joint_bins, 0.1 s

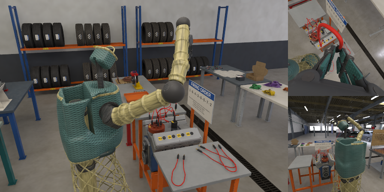R joints 143 52 90 93 -61 -102 20, 605 -271 856, 39 22 -89, 50 -86 1, 15. Torso joints 827. Base. Camera -271 -1455 1128, 39 85 -37, 91 -42 -1

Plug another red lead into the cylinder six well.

128 128 128 128 128 128 128 2 128 128 128 128
